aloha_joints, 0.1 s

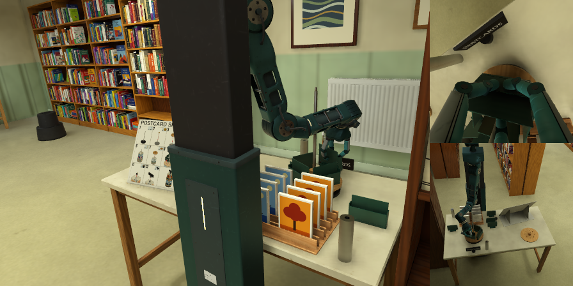R joints 32 9 89 50 -79 114, 470 -100 844, 15 20 -97, -81 -54 -23, 17, tips 0 -14 149, 11 6 150, -20 12 153. Torso joints 746. Base. Camera -695 -528 1333, 70 63 -32, 64 -76 -8
[0.552, 0.155, 1.558, 0.879, -1.382, 1.995, 0.11, 0.000, -0.014, 0.149, 0.011, 0.006, 0.150, -0.020, 0.012, 0.153, 0.746, 0.000, 0.000, 0.000]

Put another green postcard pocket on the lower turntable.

[0.553, 0.147, 1.525, 0.882, -1.343, 2.001, 0.02, 0.000, -0.007, 0.146, -0.002, -0.001, 0.142, 0.000, -0.001, 0.142, 0.746, 0.000, 0.000, 0.001]
